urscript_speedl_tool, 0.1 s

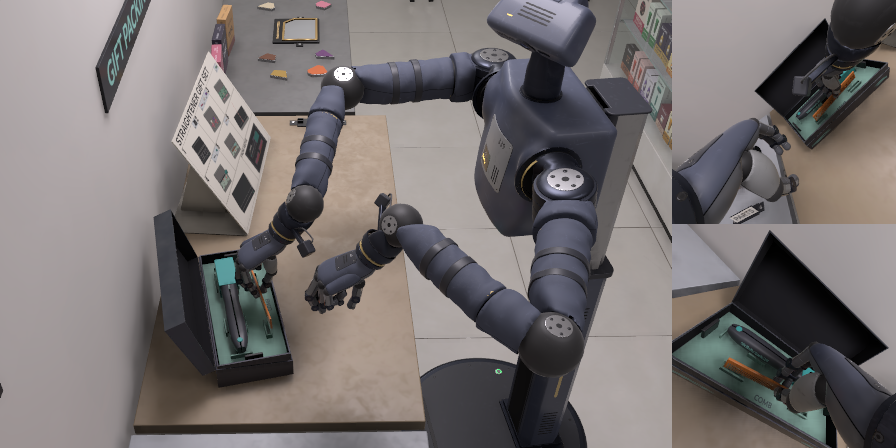R -153 1145 1159, 0 100 0, -97 0 -23, 1, tips 15 39 124, 24 53 126, 6 55 125, -10 41 60, -21 40 55. L 7 1032 1008, 0 100 0, 100 0 5, 38, tips 15 -21 124, 23 -73 126, 6 -73 126, -10 -41 66, -22 -39 60. Base. Camera 2112, 0 64 77, 100 -1 0

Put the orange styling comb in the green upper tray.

speedl(in_tool([0.003, -0.007, 0.011, -0.11, 0.06, 0.17]), a=5) # right
rq_move(255) # right
set_thumb([0.000, 0.000, 0.000]) # right
set_index([0.000, 0.000, 0.000]) # right
set_middle([0.000, 0.000, 0.000]) # right
set_ring([0.000, 0.000, 0.000]) # right
set_little([0.000, 0.000, 0.000]) # right
speedl(in_tool([0.000, 0.000, 0.000, 0.00, 0.00, 0.00]), a=5) # left
rq_move(155) # left
set_thumb([0.000, 0.000, 0.000]) # left
set_index([0.000, 0.000, 0.000]) # left
set_middle([0.000, 0.000, 0.000]) # left
set_ring([0.000, 0.000, 0.000]) # left
set_little([0.000, 0.000, 0.000]) # left
set_base([0.000, 0.000, 0.00])
